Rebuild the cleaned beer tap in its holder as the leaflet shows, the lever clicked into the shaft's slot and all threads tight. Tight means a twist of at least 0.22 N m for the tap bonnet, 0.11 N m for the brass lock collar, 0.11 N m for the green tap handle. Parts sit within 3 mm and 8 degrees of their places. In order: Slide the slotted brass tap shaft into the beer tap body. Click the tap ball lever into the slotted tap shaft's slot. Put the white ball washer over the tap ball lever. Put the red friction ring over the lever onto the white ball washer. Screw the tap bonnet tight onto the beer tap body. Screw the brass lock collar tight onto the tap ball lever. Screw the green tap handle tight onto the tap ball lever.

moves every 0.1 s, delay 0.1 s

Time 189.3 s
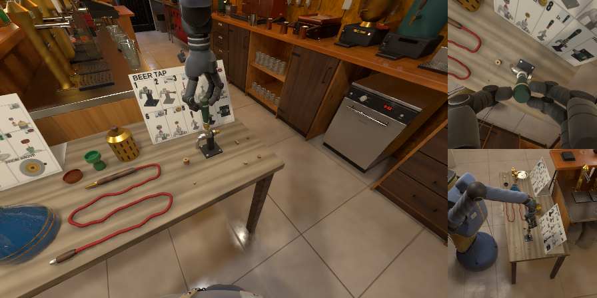C545 R482575378500600500560500580024t500473659i515520660m485518661e552434303 E502545

R499500498500502500500t500509497i500493497m500495497
R499500499500514500500t500507497e518513519
R498500499500528500500t500508497i500492497m500493497e533524533
R499501499500541500500
R499501499500549500500t500509496i500490496m500491496
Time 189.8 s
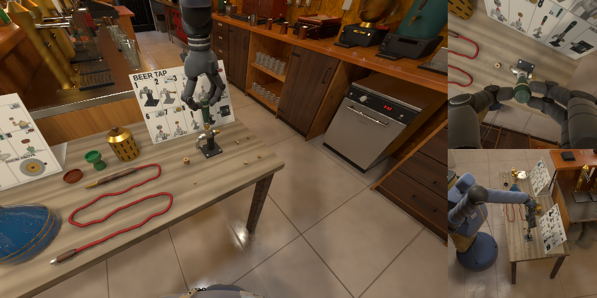C545 R482575378500600500579500562022t500475659i515520660m485518660e562440312 E502545

R498501499500553499500
R498501499500554500500
R498501499500554500500
R499501499500554500500
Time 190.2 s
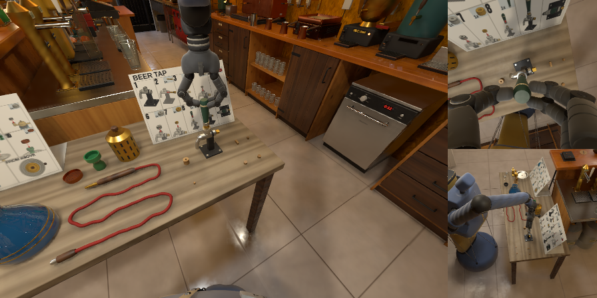C545 R482576378500600500600500492022t500474658i515519660m485518660e569447319 E502545

R499501499500554500500e511517517
R499501499501554500500
R499501499501554500500
R499501500500554500500e510518516
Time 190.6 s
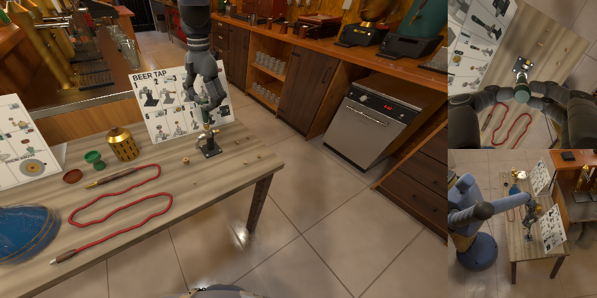C545 R482576378500600500566500425022t500474658i515519660m485518660e574453325 E502545

R499501500500554500500
R499501499501553500500
R500501499501552500500e508517513
R500501499500549500500e504510508
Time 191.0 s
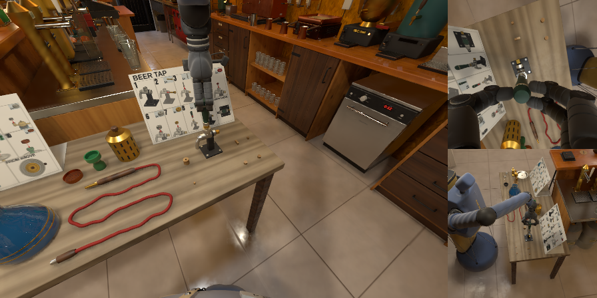C545 R481576378500600500496500400022t500474658i515519660m485518660e577459330 E502545

R500501499500546500500e502507506
R500501499501545500500
R500501499501547500500
R500501498500548500500e504515511
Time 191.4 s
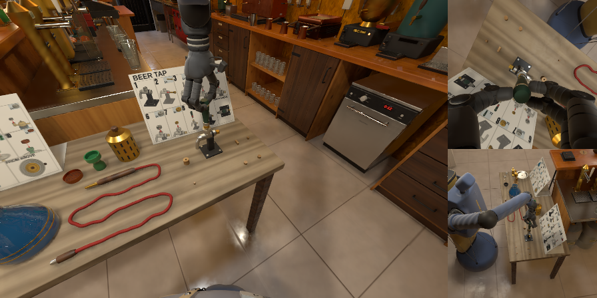C545 R482576378499600500435500424022t500474658i515519660m485518660e579463333 E502545

R500501498500539499500
R500501498500527499500
R500501498501520499500
R500501498501518500500
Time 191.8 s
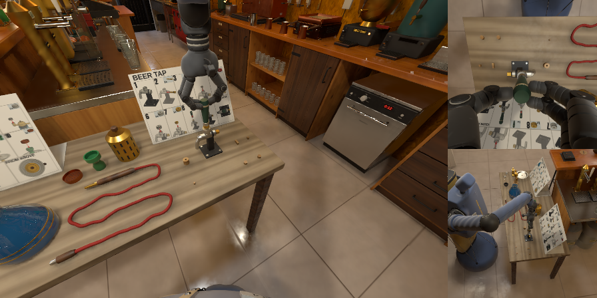C545 R482576378500600500407499464022t500474658i515519660m485518660e580466335 E502545

R500501498500517500500e499498499
R500501498500517499500e495490493
R500501497500518499500
R500501497500518499500e500502501
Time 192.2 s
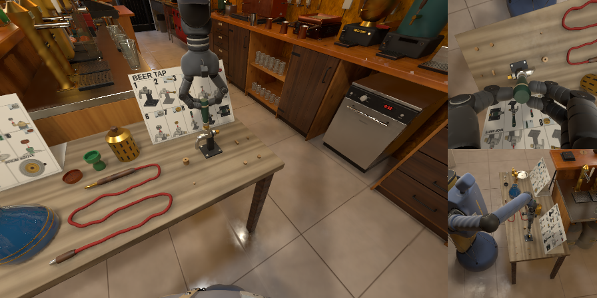C545 R481576378500600500401500488022t500474658i515519660m485518660e579464334 E502545

R500501498500518500500
R500501497501517499500
R500501497501518499500
R499501497500518499500
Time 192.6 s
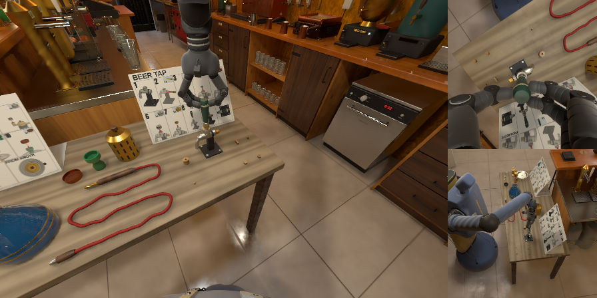C545 R482576378500600500401500512022t500474658i515519660m485518660e580466335 E502545

R499501497500518500500e501505504
R500501497500517500500e498498499
R500501497500514499500
R499501498500510499500
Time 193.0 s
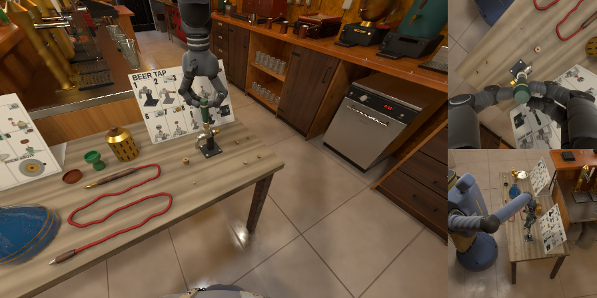C545 R481576378499600500406499535022t500474658i515518660m485519660e580466335 E502545

R499501498500507499500
R499499499500500500500
hold
hold
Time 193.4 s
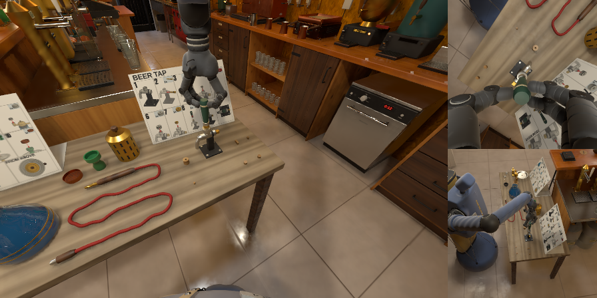C545 R481576378499600500408499539022t500474659i515518660m485519660e580466335 E502545

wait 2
Ri500494497m500491496
Rt500504499i500497499m500496499
Rt500499500i500501500m500501500
Rt500498500i500502500m500502500
Rt500497500i500503500m500503500
Rt500496500i500504500m500504500
hold
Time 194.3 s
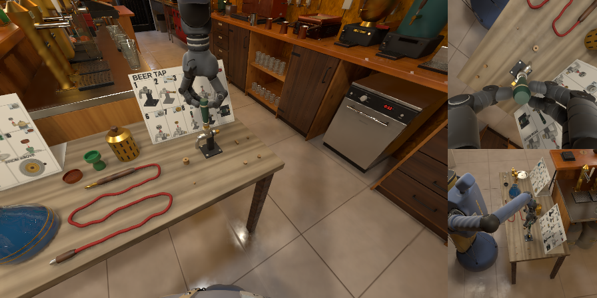C545 R481576378499600500408500540027t500472659i515520660m485522661e580466335 E502545

Rt500500499i500505500m500504500
Rt500503500
hold
Rt500501501i500502500
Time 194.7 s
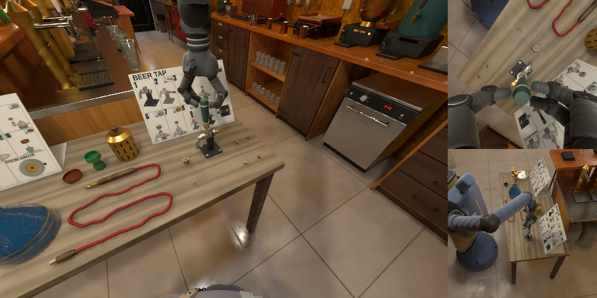C545 R481576378499600500408500540032t500471658i515525660m485526661e580466335 E502545

R499495499t500493500i500508499m500508499
R499488499t500491501
R500477499501500500500t500494500i500506500
R500467499503500501500e504480483
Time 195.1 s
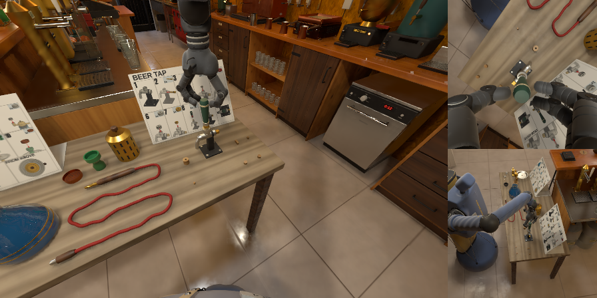C545 R481573378499600500408499540044t500465659i515532660m485532660e580464333 E502545

R501461496509500504500e516475474
R502458492515500507500e532478470
R504463489519500509500e543487473
R505470487520500510500e546492475
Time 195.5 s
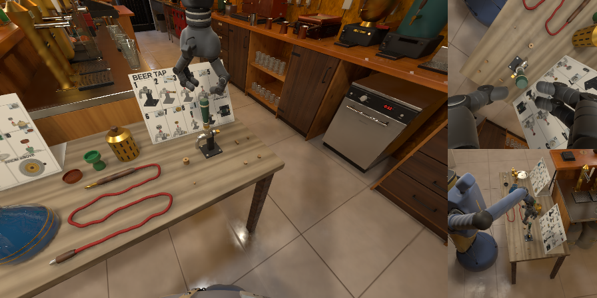C545 R482557377493599515409487539046t500465659i515533660m485534660e592454322 E502545

R507479483520500510500e546497477
R509485478520500510500e545500476
R511491473518499509500e542501477
R513496469516499508500
